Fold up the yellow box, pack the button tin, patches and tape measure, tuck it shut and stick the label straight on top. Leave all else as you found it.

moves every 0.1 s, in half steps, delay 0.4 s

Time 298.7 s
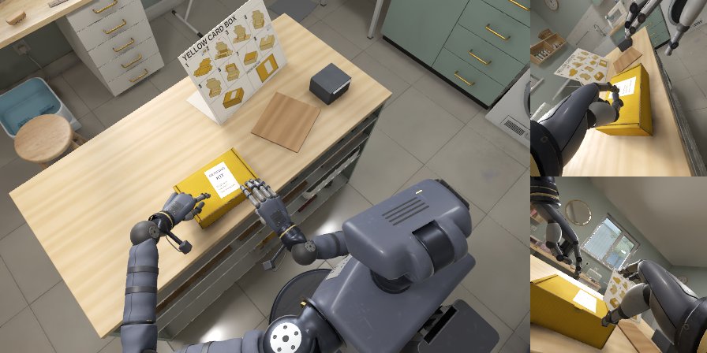C564 R484749351446553566466415540094t515493624i521601626m504601625r488601622l473600604e589776335 L435758340511597522457524413000t532422595i529390622m505460564r490462559l478463555e432714233

L454486452
hold
L499500503
hold
hold
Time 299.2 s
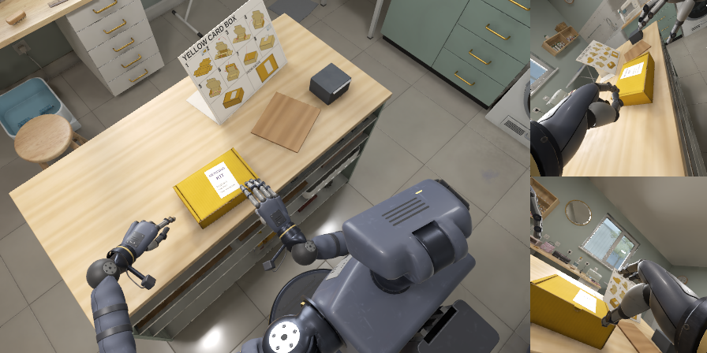C564 R484749351446553566466415540094t515493624i521601626m504601625r488601622l473600604e589776335 L416752320509596525465527410000t532422595i529390622m505460564r490462559l478463555e436709218

hold
hold
hold
hold
hold
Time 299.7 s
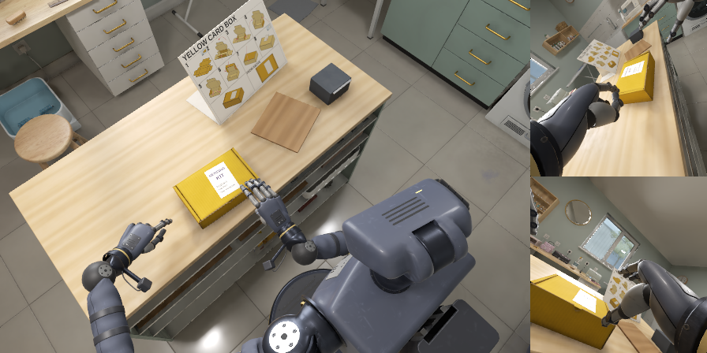C564 R484749351446553566466415541094t515493624i521601626m504601625r488601622l473600604e589776335 L416752320510596524465526410000t532422595i529390622m505460564r490462559l478463555e436709218

hold
hold
hold
hold
hold
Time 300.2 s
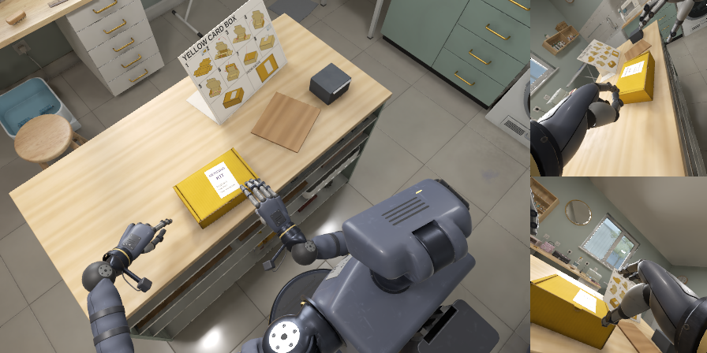C564 R484749351446553566466415541094t515493624i521601626m504601625r488601622l473600604e589776335 L416752320510596524465526410000t532422595i529390622m505460564r490462559l478463555e436709218

hold
hold
hold
hold
hold
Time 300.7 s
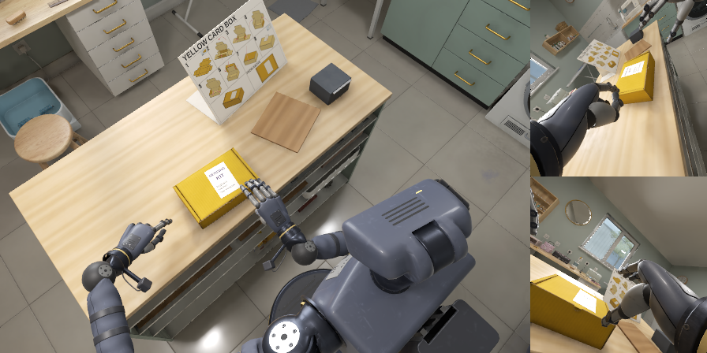C564 R484749351446553566466415541094t515493624i521601626m504601625r488601622l473600604e589776335 L416752320510596524465526410000t532422595i529390622m505460564r490462559l478463555e436709218

done
